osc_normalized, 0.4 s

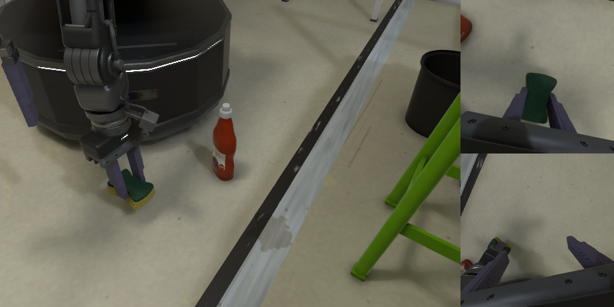R 506 -178 294, 0 0 -100, 0 -100 0, 110. L 460 -9 76, 6 7 -100, 68 -73 -1, 37. Camera 959 48 603, -71 21 -68, 24 97 5

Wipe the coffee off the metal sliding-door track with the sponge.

[0.000, 0.000, 0.000, 0.000, 0.000, 0.000, -1.00, -0.130, -0.191, -0.166, 0.000, 0.004, -0.045, 0.36]
